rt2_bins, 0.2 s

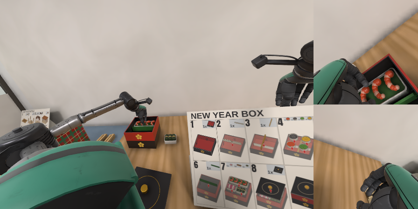R 657 134 238, 7 2 -100, 95 31 8, 18, tips 15 30 124, 20 63 125, 3 63 126, -13 63 122, -28 66 110. L 339 633 107, 0 2 -100, -69 -72 -1, 16, tips 15 -24 124, 15 -66 124, 6 -44 66, -10 -41 60, -21 -40 54. Base. Head 57 17. Camera 140 78 450, 45 80 -39, 83 -54 -16

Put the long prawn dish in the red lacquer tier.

0 128 128 128 128 128 128 207 128 128 128 128 128 128 128 128 128 128 128 128 128 128 128 127 127 130 127 128 130 220 128 133 129 129 127 128 128 129 128 128 128 128 128 128 128 128 128 128 128 128
